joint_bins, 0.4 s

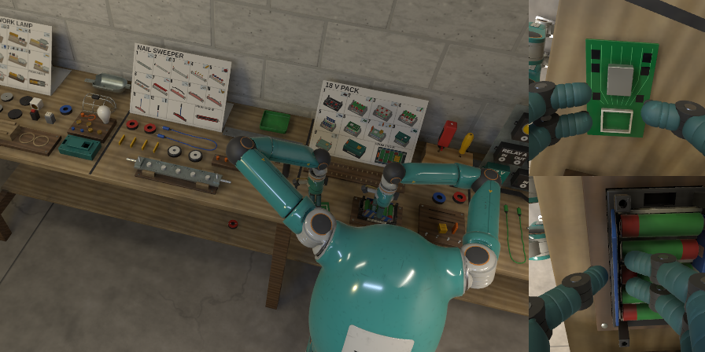R joints 107 35 -73 116 -89 89 -78, 351 23 70, 3 1 -100, 100 3 3, 12, tips 0 -15 145, 12 14 146, -12 14 146. L joints 126 91 -113 137 -84 67 82, 347 263 55, 0 -1 -100, 96 28 0, 33, tips 0 25 129, 12 -25 131, -12 -25 130. Torso joints 437. Base. Camera -785 262 1485, 64 11 -76, 23 -97 6

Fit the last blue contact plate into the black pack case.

128 128 128 128 128 128 128 26 128 128 128 128 128 128 128 128 128 123 126 127 128 122 124 130 66 128 128 128 128 128 128 128 128 128 128 128 128 128
